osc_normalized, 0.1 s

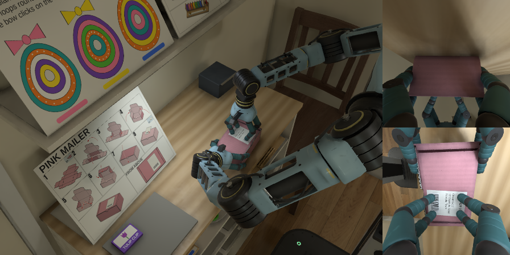R 450 -19 79, -3 -1 -100, 100 8 -3, 39, tips 18 -27 131, 19 28 131, -19 28 131, -19 -28 131. L 445 63 40, 5 -82 -57, 100 7 -1, 105, tips 19 61 131, 19 -60 131, -19 -60 131, -19 60 131. Base. Camera 46 809 1066, 41 -54 -73, -80 -60 -1

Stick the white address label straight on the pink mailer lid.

[-0.001, 0.001, -0.011, 0.000, 0.000, 0.000, 0.31, 0.000, 0.000, 0.000, 0.000, 0.000, 0.000, 0.000, 0.000, 0.000, 0.000, 0.000, 0.000, 0.000, 0.000, 0.000, 0.000, 0.000, 0.000, -0.61, 0.000, 0.000, 0.000, 0.000, 0.000, 0.000, 0.000, 0.000, 0.000, 0.000, 0.000, 0.000, 0.000, 0.000, 0.000]
